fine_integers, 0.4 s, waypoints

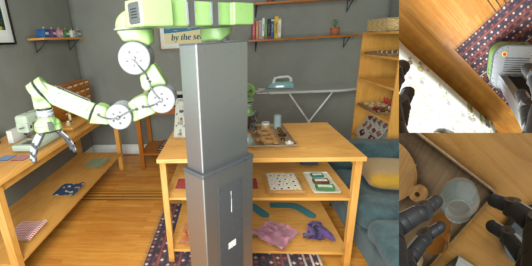R 289 -655 112, 0 0 -100, 12 99 0, 52, tips 18 -34 147, 18 34 147, -18 34 147, -18 -34 147. L 327 476 284, 0 0 -100, 0 -100 0, 126, tips 18 74 147, 18 -74 147, -18 -74 147, -18 74 147. Base. Camera -880 739 685, 73 -61 -31, -66 -75 -5
28923,-65524,11232,1943,31336,31,5165,1842,-3384,14684,1842,3381,14667,-1842,3381,14666,-1842,-3378,14668,32712,47638,28395,-31388,-14,-63,12610,1844,7400,14658,1842,-7408,14653,-1842,-7408,14653,-1842,7407,14654,0,0,0

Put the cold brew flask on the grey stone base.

29892,-66777,8291,1951,31316,8,5164,1842,-3404,14687,1842,3405,14619,-1842,3405,14619,-1842,-3401,14621,32767,47531,28426,-31390,-11,-66,12610,1844,7400,14658,1842,-7408,14653,-1842,-7409,14653,-1842,7407,14654,4,0,1
